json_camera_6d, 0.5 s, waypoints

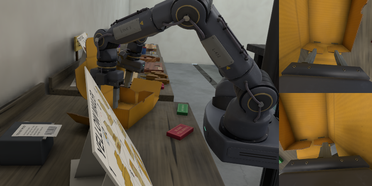R -55 -39 1148, -20 91 35, -89 -32 32, 0. L -117 36 913, -5 96 29, 91 16 -39, 61. Base. Camera 394, 5 -96 -29
{"right": {"position": [-0.055, -0.039, 1.148], "rotation": [-0.406, 0.246, -0.880, -0.891, -0.321, 0.321], "gripper": 0.000}, "left": {"position": [-0.117, 0.036, 0.913], "rotation": [0.415, -0.242, 0.877, 0.909, 0.158, -0.386], "gripper": 0.061}, "base": [0.000, 0.000, 0.000]}

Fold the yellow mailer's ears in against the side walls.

{"right": {"position": [-0.018, -0.068, 1.149], "rotation": [-0.606, 0.151, -0.781, -0.778, -0.316, 0.542], "gripper": 0.040}, "left": {"position": [-0.110, 0.037, 0.927], "rotation": [0.416, -0.248, 0.875, 0.908, 0.167, -0.384], "gripper": 0.056}, "base": [0.000, 0.000, 0.000]}
